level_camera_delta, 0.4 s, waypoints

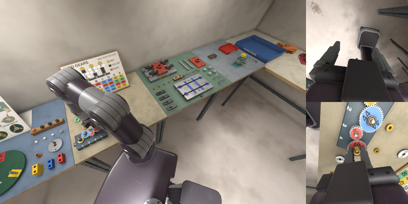R -375 744 331, 0 100 0, -90 0 44, 22. L -481 589 -218, 0 100 0, 30 0 95, 94. Base. Head -72 54. Camera 826, 0 81 58, 100 0 0

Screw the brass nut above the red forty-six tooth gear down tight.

R499500500500611500478 L500500500 B500500500
